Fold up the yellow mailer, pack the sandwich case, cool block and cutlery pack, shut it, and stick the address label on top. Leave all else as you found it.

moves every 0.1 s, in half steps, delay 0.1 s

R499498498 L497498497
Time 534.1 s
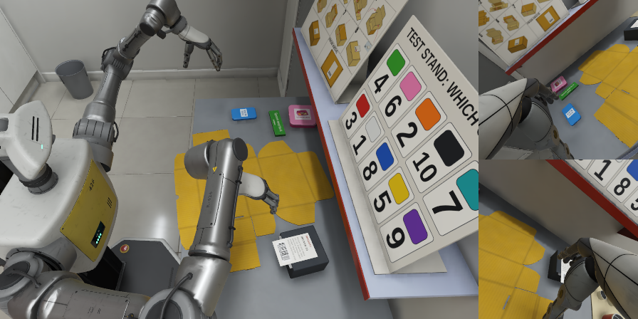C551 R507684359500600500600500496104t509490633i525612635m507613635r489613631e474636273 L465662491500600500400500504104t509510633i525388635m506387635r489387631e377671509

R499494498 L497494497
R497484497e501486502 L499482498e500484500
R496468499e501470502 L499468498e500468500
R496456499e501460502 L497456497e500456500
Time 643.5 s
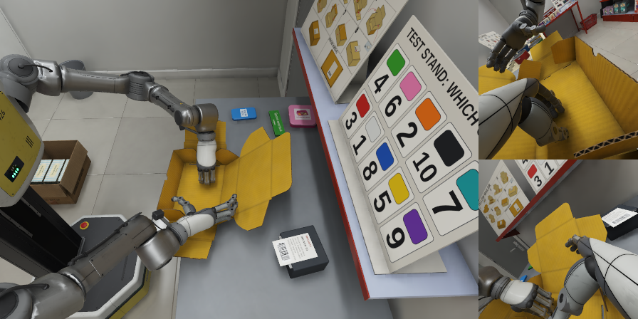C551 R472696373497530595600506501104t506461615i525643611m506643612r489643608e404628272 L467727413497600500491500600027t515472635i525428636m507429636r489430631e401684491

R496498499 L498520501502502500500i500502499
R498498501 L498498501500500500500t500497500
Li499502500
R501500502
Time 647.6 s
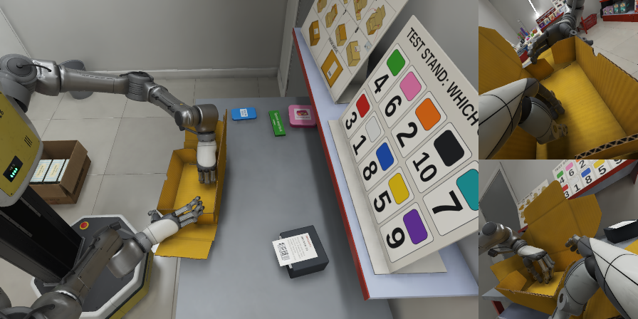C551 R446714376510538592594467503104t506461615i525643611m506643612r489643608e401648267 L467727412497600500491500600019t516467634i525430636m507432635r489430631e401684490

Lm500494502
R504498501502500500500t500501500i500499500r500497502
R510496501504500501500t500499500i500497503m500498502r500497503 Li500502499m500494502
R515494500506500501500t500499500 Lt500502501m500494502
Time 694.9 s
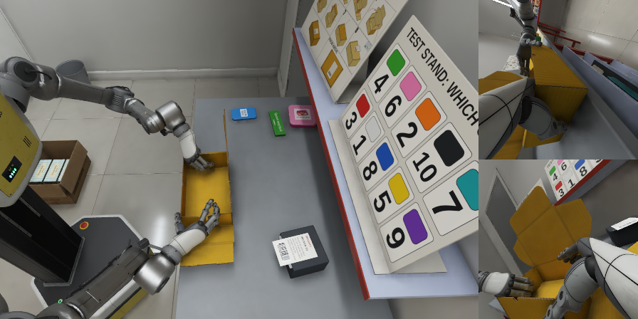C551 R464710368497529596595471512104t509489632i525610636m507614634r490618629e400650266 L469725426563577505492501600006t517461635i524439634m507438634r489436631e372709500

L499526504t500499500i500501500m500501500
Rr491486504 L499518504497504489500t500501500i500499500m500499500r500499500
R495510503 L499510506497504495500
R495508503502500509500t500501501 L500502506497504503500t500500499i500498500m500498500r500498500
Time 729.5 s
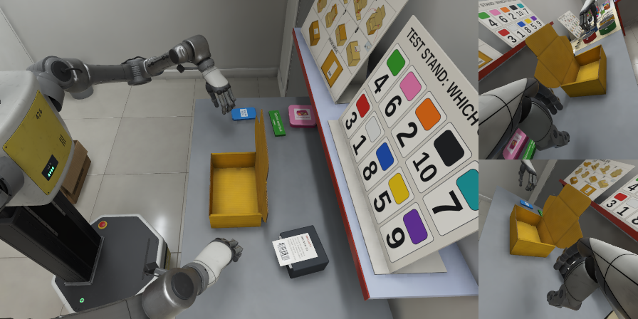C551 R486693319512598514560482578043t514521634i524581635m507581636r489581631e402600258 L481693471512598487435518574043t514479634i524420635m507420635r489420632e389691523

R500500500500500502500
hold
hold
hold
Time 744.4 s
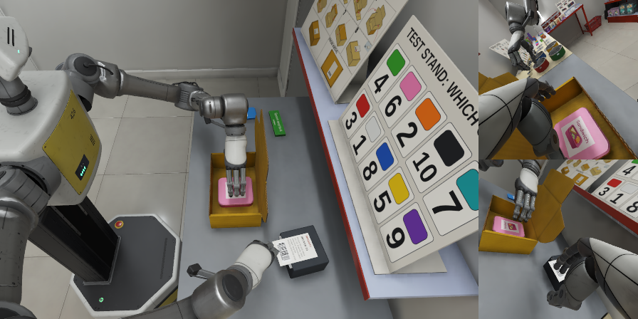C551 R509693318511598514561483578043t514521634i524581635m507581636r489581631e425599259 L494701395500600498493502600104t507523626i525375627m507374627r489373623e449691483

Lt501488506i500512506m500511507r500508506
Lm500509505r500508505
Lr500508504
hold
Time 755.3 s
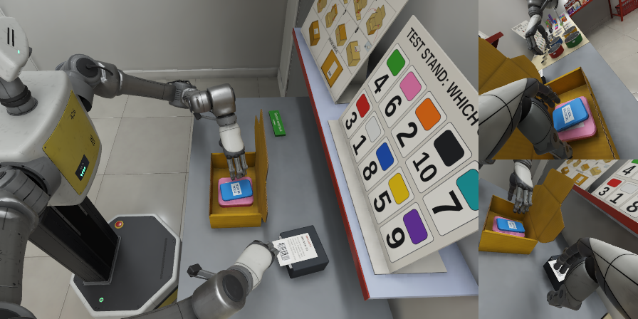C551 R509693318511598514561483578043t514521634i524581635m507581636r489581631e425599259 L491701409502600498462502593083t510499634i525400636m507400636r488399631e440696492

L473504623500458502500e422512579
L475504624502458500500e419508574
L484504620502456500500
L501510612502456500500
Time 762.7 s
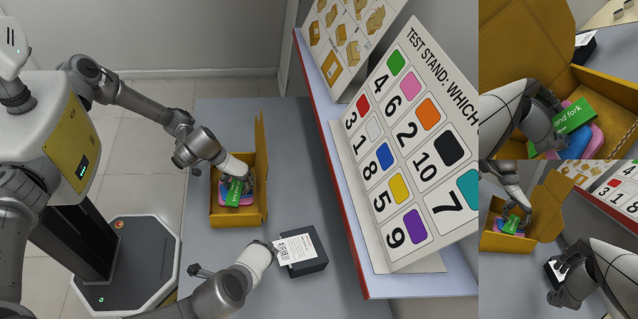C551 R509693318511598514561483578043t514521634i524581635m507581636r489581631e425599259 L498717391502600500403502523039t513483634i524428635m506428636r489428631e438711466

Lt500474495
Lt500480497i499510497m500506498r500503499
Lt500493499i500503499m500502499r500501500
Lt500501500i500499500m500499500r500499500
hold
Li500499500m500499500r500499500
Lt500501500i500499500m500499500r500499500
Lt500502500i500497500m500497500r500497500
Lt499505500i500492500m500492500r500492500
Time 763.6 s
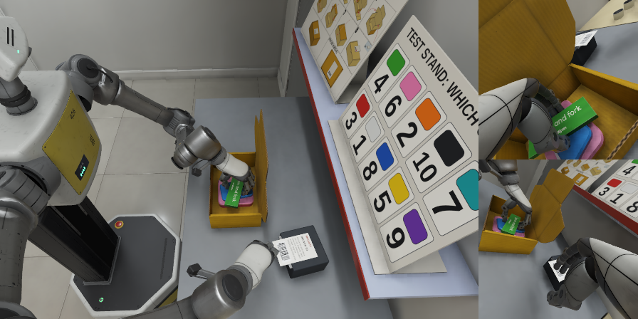C551 R509693318511598514561483578043t514521634i524581635m507581636r489581631e425599259 L498717391502600500403502523043t513486634i525426636m506426636r489426631e438711466

Lt499507500i500487500m500487500r500487500
Lt499507500r500489500
hold
hold
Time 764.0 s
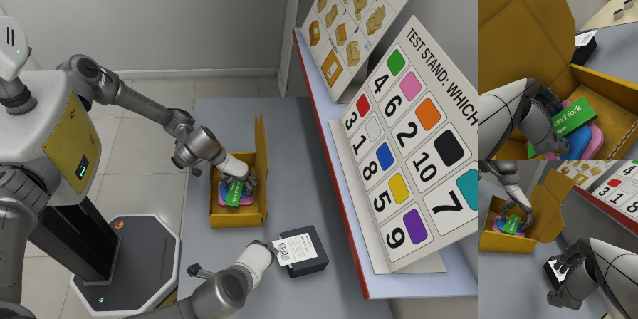C551 R509693318511598514561483578043t514521634i524581635m507581636r489581631e425599259 L498717392502600500403502523063t512493634i525413636m506413636r488413631e438711466

L498494501
L498468501t500499500
L498440501t501497500
L498428501t501495500
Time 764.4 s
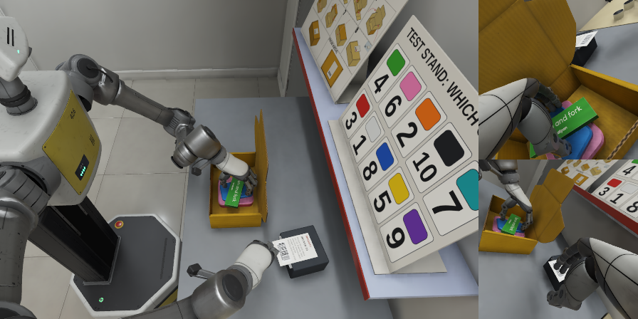C551 R509693318511598514561483578043t514521634i524581635m507581636r489581631e425599259 L498714392502600500403502523065t511494634i525413636m506412636r488412631e439710466

L500430502t501495500
L498456501
L498484501t500497500
Lt500497500
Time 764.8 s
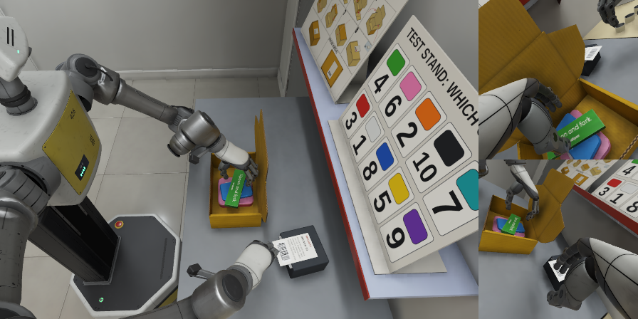C551 R509693318511598514561483578043t514521634i524581635m507581636r489581631e425599259 L498701391502600500403502523060t512488634i525413636m506412636r488412631e445705462

hold
Lt500499500
hold
L497498503
hold
L499496504
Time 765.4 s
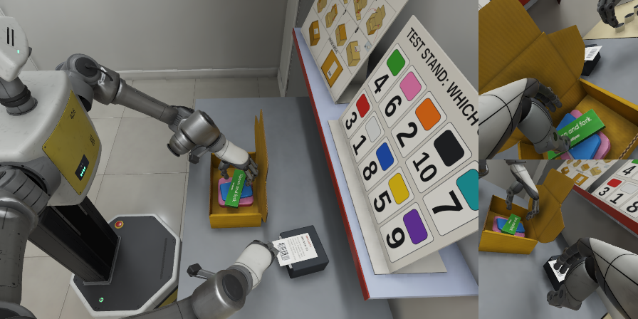C551 R509693318511598514561483578043t514521634i524581635m507581636r489581631e425599259 L498701392502600500403502523057t513486634i525413636m506412636r488412631e445705462

hold
hold
hold
B496500500
B484500500
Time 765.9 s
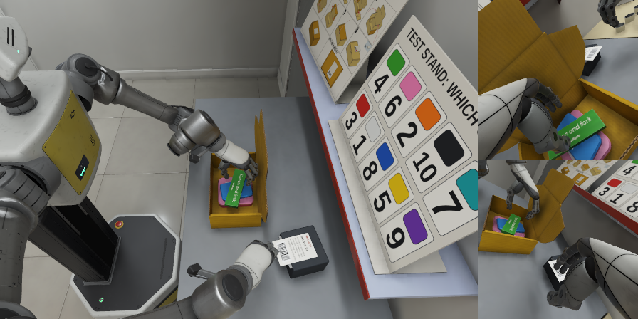C551 R509693318511598514561483578043t514521634i524581635m507581636r489581631e425599259 L498701392502600500403502523057t513486634i525413636m506412636r488412631e445705462

B468500500
B457500500
L485492500 B455500500
B462500500
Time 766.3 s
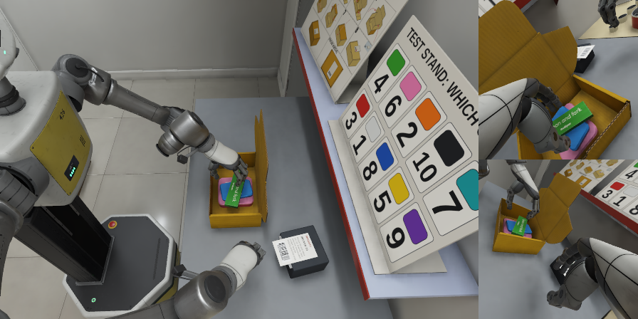C551 R494693318511598514561483578043t514521634i524581635m507581636r489581631e407599258 L483701391502600500403502523057t513486634i525413636m506412636r488412631e428705462

B476500500
hold
hold
hold
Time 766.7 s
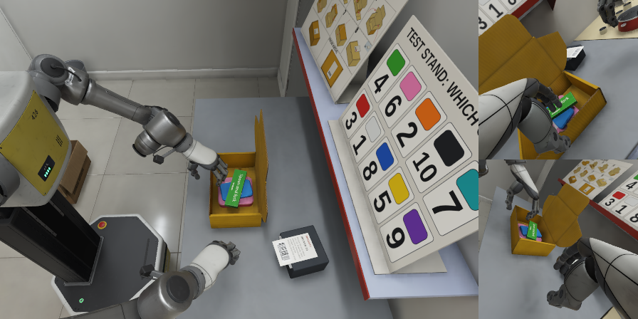C551 R486693318511598514561483578043t514521634i524581635m507581636r489581631e403600259 L475701391502600500403502523057t513486634i525413636m506412636r488412631e422705462

hold
hold
hold
hold
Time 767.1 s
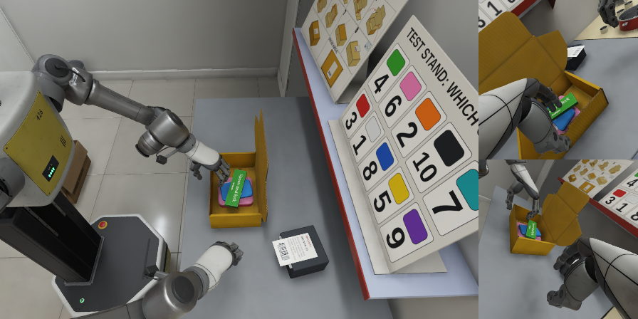C551 R486693318511598514561483577043t514521634i524581635m507581636r489581631e402599258 L475701391502600500403502523057t513486634i525413636m506412636r488412631e422705462

hold
R511482513516518510500t500503500i501497500m500496500r500497500e505512497 L522458520498494491500t500497500i500503500m500504500r500503500
R518464525530536520500t501505500i501495500m500495500r500495500e502520492 L542416539497486481500t501494500i500507500m500507500r500507500
R524460529535542523500i500495500m500495500 L550400548496484476500t502491500i500510500m500510500r500510500
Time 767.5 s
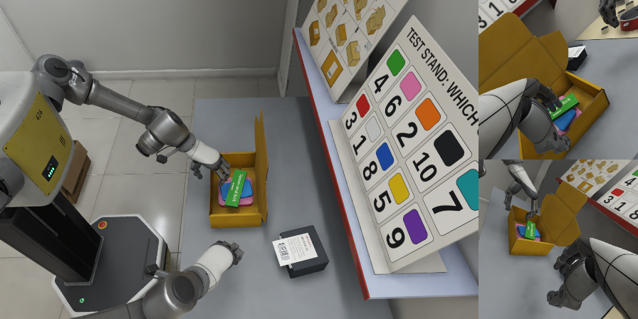C551 R488691320507598521569480570040t514523634i525579635m507579636r489579631e402601257 L479695393507600499402507519054t513485634i525414636m506414636r488414631e425701463

R526462529538542522500t501504500i500495500m500495500r500495500 L552402546497484479500t502489500i500511500m500511500r500511500
R525460531538542522500t500501500i500499500m500499500 L552400538497484479500t501491500i500505500m500506500r500505500
R522462528536542521500t500506499i500497499m500498499 L547400526497484481500t500497500i500505500m500504499r500504500
R522462528536542521500t500502500i500499500m500499500 L541394502499488487500t500497500r500502500e545426478
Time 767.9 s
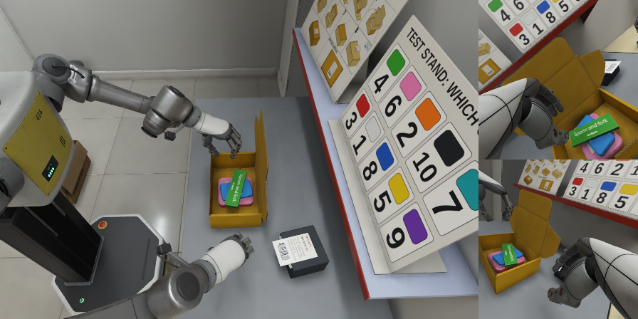C551 R493684326501590543588479543031t515527634i525574635m507574636r489574631e402603257 L489677401521598498403521509032t515474634i525425636m506425636r489424631e431693464

R522464528538542522500t500503500i500498500m500498500 L536390480501490496500t500497499i500504499m500503499e550410459
R526468527538542522500t500506498i499496499m500497499 L535390468500490498500t500500501i500501500m500501500r500501500e547404446
R531474524535540523500t500501500i499500500m500499500 L537396466500490498500t500499500i500501500e538406446
R551482527527526523500t500497500i500501500m500501500 L549424469t500493499i500503500m500501500e527422457
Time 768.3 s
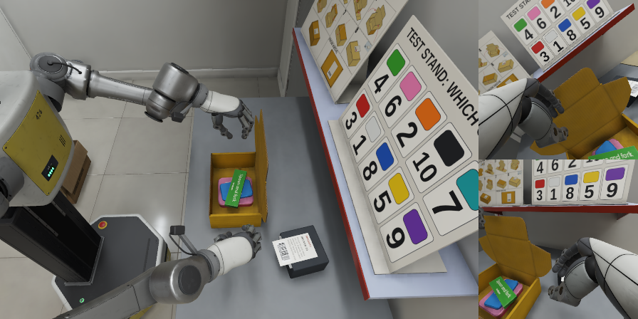C551 R499676333503576565599489509024t515531634i525571635m507572635r489573631e402611253 L499654399525597500403525500027t515471634i525429635m506428635r489426631e441674456

R572488533518512525500t499496501i501502501 L562450474499496498500t500499500i500499500m500499500e519438468
R578494536513506522500 L568480482
R567500536508506517500e579444603 L561506489m500499500
R542516537503504511500e561490569 L540530489
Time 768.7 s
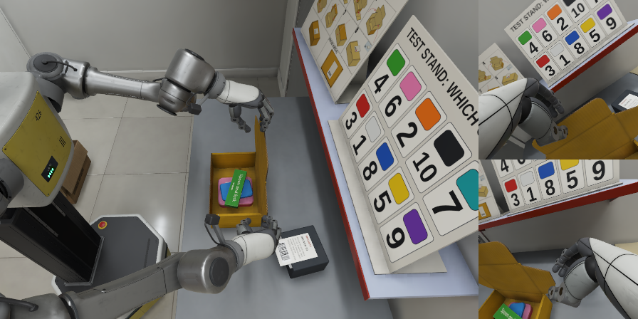C551 R512673340498564577600507496028t515529634i525573635m507573635r489573631e415601267 L512642392525597501403525497026t515470634i525428635m506427635r489427631e445660448

R517526539501502504500e540526529 L517546492t500501500
R501532544e527554499 L501558496
R496536548e520572485 L496560501
R496528540e518564486 L497548503500500500500
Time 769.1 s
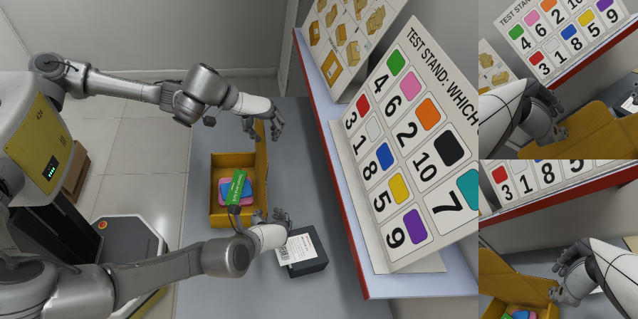C551 R518679348496562579599513495028t515529634i525573635m507573635r489573631e424604275 L517651390526597501403526497028t515471634i525427635m506427635r489427631e444664448

R495512521e510536492 L499524504
hold
hold
hold
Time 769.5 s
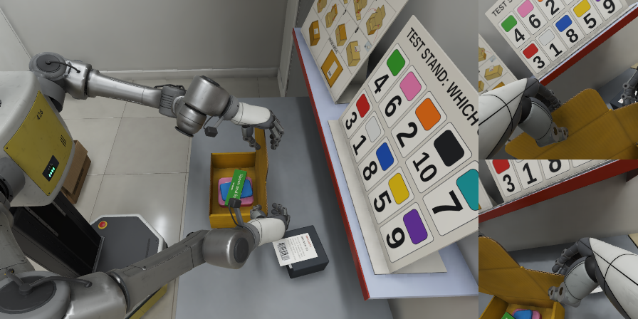C551 R518682353496562578599513495028t515529634i525573635m507573635r489573631e425613272 L518657390526597501403526497028t515471634i525427635m506427635r489427631e443669449

R497500503500500500500 L497498503
hold
hold
L497498503
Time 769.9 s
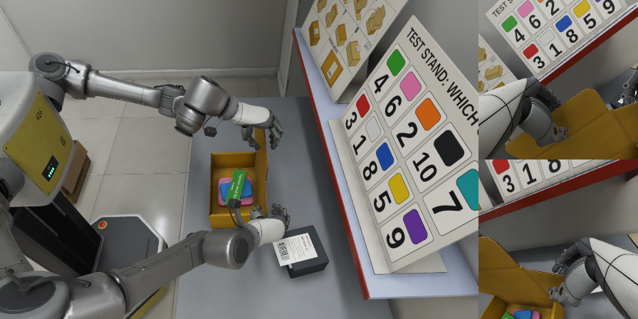C551 R518682353496562578599513495028t515529634i525573635m507573635r489573631e425613272 L517657390526597501403526497028t515471634i525427635m506427635r489427631e443669449

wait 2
Rt500503500i500496500m500497500r500497500 L497498503t501496500i500504500m500503500r500504500
Rt501504500i500495500m500496500r500496500 Lt501494500i500505500m500504500r500505500
Rt501504500i500495500m500496500r500496500 Li500505500m500504500r500505500
Rt501503500i500494500m500495500r500496500 Lt501495500i500505500m500504500r500505500
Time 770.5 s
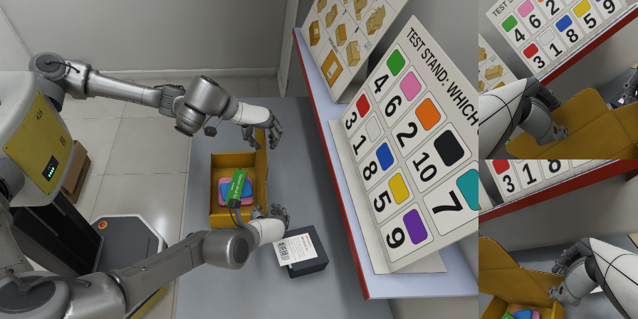C551 R518682353496562578599513495023t515531634i525569636m507570635r489571631e425613272 L517657391526597501403526497022t515468634i525430636m506429635r489430631e443669449

Rt500503500i500495500m500495500r500496500 Lt501496500i500505500m500504500r500505500
Rt500503500i500494500m500495500r500496500 Lt501496500i500505500m500504500r500505500
Rt500503500i500494500m500495500r500495500 Lt501496500i500506500m500504500r500505500
Rt500503500i500494499m500495500r500495500 Lt501496500i500506500m500504500r500505500
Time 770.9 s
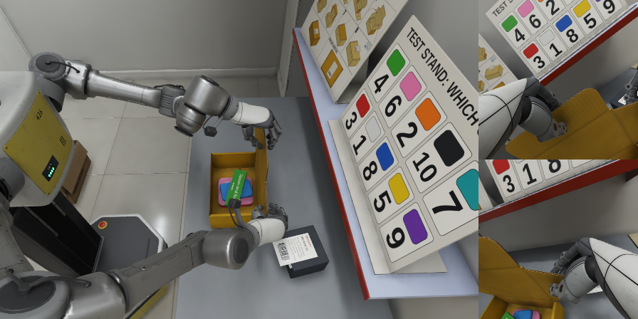C551 R518682353496562578599513495011t516535634i525562636m507564635r489565631e425613272 L517657391526597501403526497010t516462634i525437636m506435635r489437632e443669449

Rt500503500i499494499m500495500r500495500 Lt501496500i500506500m500504500r500506500
Rt501503500m500495500r500495500 Lt501496500i500505499m500504500r500506500
Rt501503500i500498500m500495500r500495500 Lt500500499m500504500r500502500
Rt501504500r500498500 Lt500500499i500501499m500505500r500500499
